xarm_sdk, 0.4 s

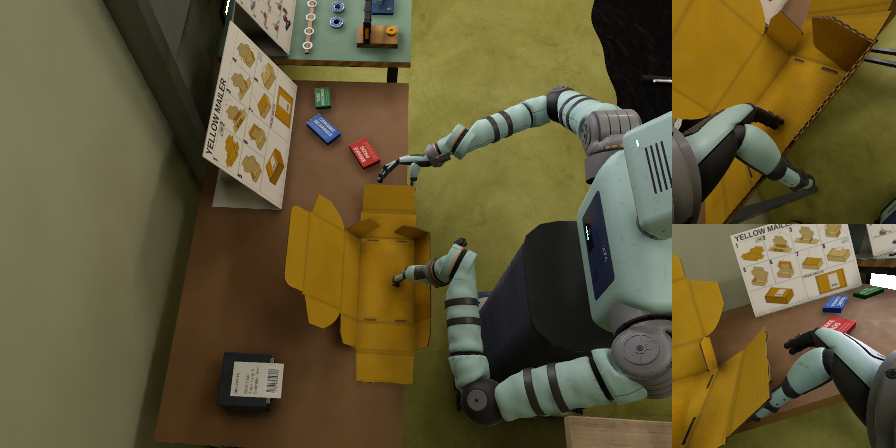R 478 -276 862, 40 74 -54, 85 -52 -7, 81, tips 12 -11 103, 18 89 104, 3 90 105. L 424 -15 841, -14 3 -99, -98 13 14, 81, tips 13 5 104, 18 -89 104, 3 -92 104. Base. Camera 556 455 2183, 5 -42 -90, -100 -4 -4
right.set_servo_cartesian([478.5, -275.9, 862.0, -172.2, -57.3, 52.2])
right.set_gripper_position(850)
right.move_thumb(11.9, -10.6, 103.0)
right.move_index(17.8, 89.0, 104.1)
right.move_middle(3.4, 89.7, 105.4)
left.set_servo_cartesian([423.6, -14.6, 840.9, 172.0, 0.4, -97.6])
left.set_gripper_position(850)
left.move_thumb(13.4, 5.5, 103.7)
left.move_index(17.8, -89.0, 104.3)
left.move_middle(3.2, -92.0, 104.2)
base.move(0.0, 0.0, 0.0)

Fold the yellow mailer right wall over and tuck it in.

right.set_servo_cartesian([512.6, -250.3, 871.0, -158.5, -58.0, 52.7])
right.move_thumb(13.5, -9.8, 103.9)
right.move_index(17.8, 88.5, 104.4)
right.move_middle(3.4, 89.8, 105.4)
left.set_servo_cartesian([424.0, -13.2, 833.1, 170.1, 0.2, -97.8])
left.move_thumb(12.8, 5.3, 103.2)
left.move_index(17.8, -88.9, 104.4)
left.move_middle(4.2, -94.0, 104.9)
base.move(0.0, -0.1, 0.0)
